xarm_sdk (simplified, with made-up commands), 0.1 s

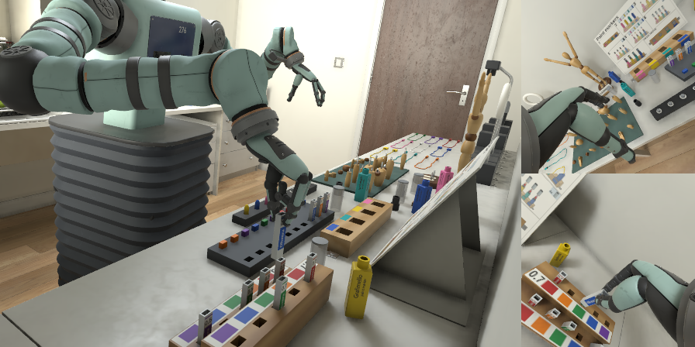R 567 -385 183, -1 -1 -100, 98 -21 -1, 1, tips 14 29 105, 13 46 106, 6 38 53. L 359 331 266, 0 0 -100, -100 0 0, 81, tips 13 10 103, 18 -89 104, 3 -90 105. Base. Camera 722 -863 396, -36 89 -29, 91 40 10
right.set_servo_cartesian([567.1, -385.0, 182.7, -179.7, 0.5, 77.8])
right.set_gripper_position(5)
right.move_thumb(14.2, 29.1, 104.6)
right.move_index(13.4, 46.3, 105.9)
right.move_middle(5.6, 38.0, 52.9)
left.set_servo_cartesian([359.1, 330.6, 266.3, -180.0, -0.2, -90.0])
left.set_gripper_position(850)
left.move_thumb(12.8, 10.4, 103.3)
left.move_index(17.8, -89.1, 104.2)
left.move_middle(3.4, -89.6, 105.2)
base.move(0.0, 0.0, 0.0)

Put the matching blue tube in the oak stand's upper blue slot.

right.set_servo_cartesian([575.0, -431.7, 179.0, -179.7, 0.6, 77.2])
right.set_gripper_position(0)
right.move_thumb(15.1, 41.6, 100.4)
right.move_index(15.7, 32.8, 100.5)
right.move_middle(5.6, 38.0, 52.8)
left.set_servo_cartesian([359.0, 330.7, 266.3, -180.0, -0.2, -90.0])
left.move_thumb(12.7, 10.3, 103.3)
left.move_middle(3.4, -89.5, 105.2)
base.move(-0.1, 0.0, 0.0)
